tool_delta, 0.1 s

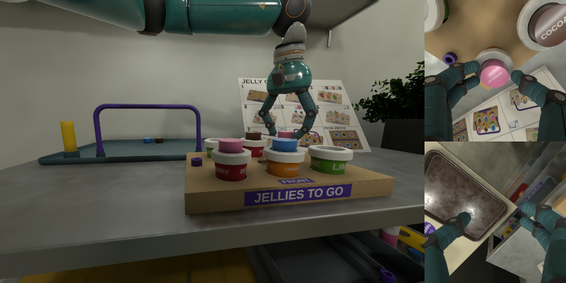R 372 -118 2, 0 100 0, -74 0 68, 67, tips 0 -43 145, 12 42 146, -12 42 147. L 177 34 366, 9 99 11, -76 0 65, 42, tips 0 30 145, 12 -29 146, -12 -29 147. Base. Head 43 9. Camera 123, 0 16 99, 100 0 0

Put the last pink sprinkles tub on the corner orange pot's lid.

R500500500500500500501t500500500i500500500m500501500 L500500500500500500503t500501500i500497500m500499500 B500500500
